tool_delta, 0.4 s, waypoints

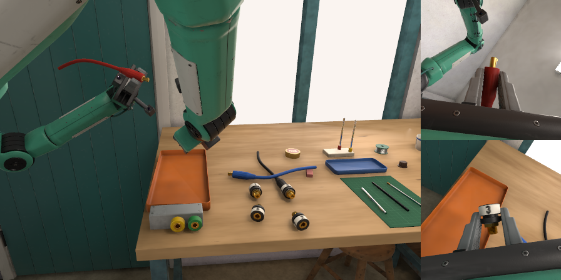R -39 251 666, -18 51 84, 77 -46 44, 28. L -184 118 742, 46 -40 -79, 40 -71 59, 21. Camera 1208, 0 36 93, 100 1 0

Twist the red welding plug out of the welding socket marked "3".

R394492488511453554472 L500500500500500500479
